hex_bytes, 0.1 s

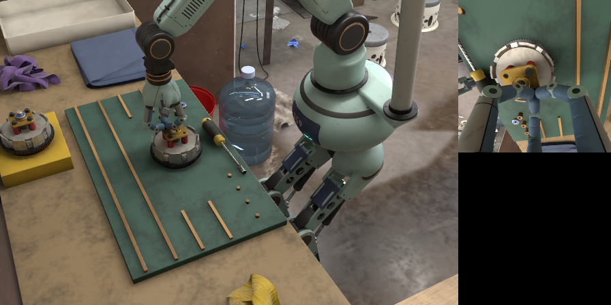R -165 835 1024, 1 100 0, -96 1 30, 4, tips 0 -10 133, 9 5 133, -9 5 133. Base. Camera 940, 0 67 74, 100 0 0

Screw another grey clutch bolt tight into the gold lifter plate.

7FD8087FE7F6806AA6FFF800800800800800800800800800800800800
